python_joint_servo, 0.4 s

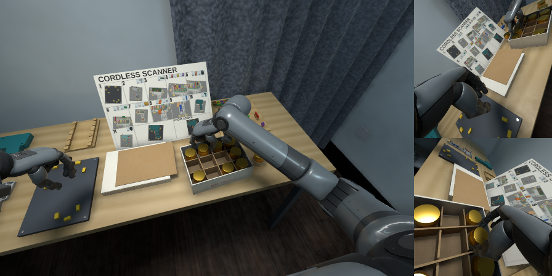R joints 27 36 -30 104 56 -71 -16, 571 -106 65, 0 -2 -100, 52 85 -2, 24, tips 16 19 123, 26 73 125, 6 45 63, -14 43 56. L joints 31 114 -50 137 82 -27 18, 465 305 164, -2 1 -100, -87 50 2, 20, tips 16 -29 123, 25 -65 125, 6 -65 125, -13 -40 67. Torso joints 658. Base. Camera 127 -18 612, 66 -15 -74, -22 -97 0
right.servo_j([0.464, 0.624, -0.528, 1.824, 0.969, -1.233, -0.287])
right.gripper.move(0.024)
right.move_thumb(0.016, 0.019, 0.123)
right.move_index(0.026, 0.073, 0.125)
right.move_middle(0.006, 0.045, 0.063)
right.move_ring(-0.014, 0.043, 0.056)
left.servo_j([0.546, 1.985, -0.872, 2.395, 1.436, -0.471, 0.316])
left.gripper.move(0.020)
left.move_thumb(0.016, -0.029, 0.123)
left.move_index(0.025, -0.065, 0.125)
left.move_middle(0.006, -0.065, 0.125)
left.move_ring(-0.013, -0.040, 0.067)
torso.move(0.658)
base.move(0.000, 0.000, 0.000)

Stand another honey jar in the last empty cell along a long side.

right.servo_j([0.451, 0.704, -0.425, 1.928, 1.034, -1.313, -0.233])
right.gripper.move(0.030)
right.move_thumb(0.016, 0.015, 0.123)
right.move_index(0.026, 0.078, 0.125)
right.move_middle(0.006, 0.044, 0.073)
right.move_ring(-0.013, 0.042, 0.064)
left.servo_j([0.547, 1.984, -0.870, 2.396, 1.433, -0.474, 0.320])
left.move_thumb(0.016, -0.028, 0.123)
